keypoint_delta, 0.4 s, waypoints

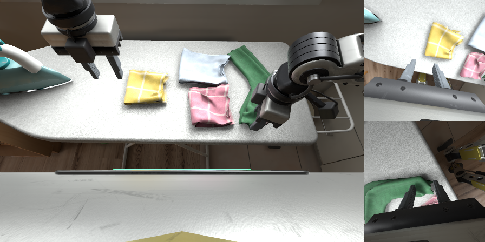R 199 413 194, 0 100 0, -37 0 -93, 45. L -169 312 260, 0 100 0, 100 0 0, 43. Base. Head 0 66. Camera 1325, 0 91 41, 100 0 0

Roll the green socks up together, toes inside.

R500515500500499500500500499 B500500500
